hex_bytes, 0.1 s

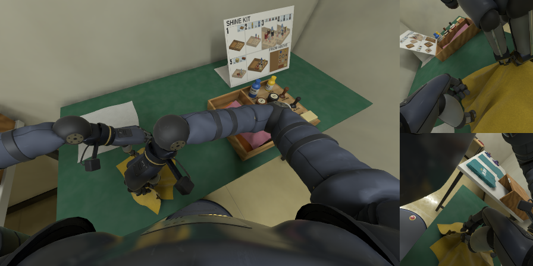R -144 435 92, -1 100 -1, -89 -1 -46, 0, tips 16 44 122, 22 57 125, 5 54 124, -13 52 122, -28 53 109. L -212 486 231, 1 100 0, -89 1 -46, 36, tips 15 -22 124, 21 -72 125, 4 -72 125, -13 -73 122, -28 -75 109. Base. Head -3 57. Camera 526, 0 84 54, 100 0 0

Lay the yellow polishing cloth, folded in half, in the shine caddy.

800800800800800800FFF8008008008008008008008008008008008008008008008327FF80D800800800A0A800800800800800800800800800800800800800800800800800800800800
